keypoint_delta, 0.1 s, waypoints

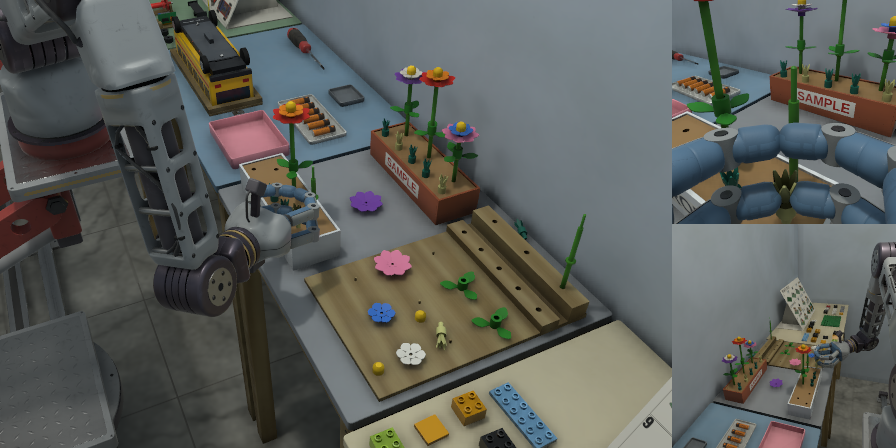R -56 619 796, 46 17 87, 88 0 -47, 0, tips 18 -8 130, 18 5 130, -18 11 130, -18 -10 130. Base. Camera 734, 0 64 77, 100 0 0

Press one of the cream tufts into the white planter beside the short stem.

R502502502496512500496512500t500502499i500498499m500498499r500502499 B500500500
